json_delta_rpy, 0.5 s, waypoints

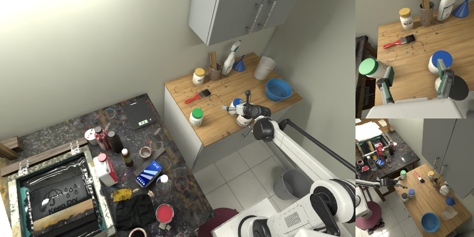R 691 -230 166, 74 -7 -67, -9 -100 0, 111. Base. Camera 242 457 1101, 45 -30 -84, -45 -89 7

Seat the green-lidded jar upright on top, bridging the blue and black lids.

{"arm": {"position": {"x": 18.0, "y": 187.3, "z": -9.0}, "rotation": {"roll": 0.7, "pitch": 1.3, "yaw": 15.3}}, "base": {"forward": 0.0, "left": 0.1, "turn_left": 0.0}}
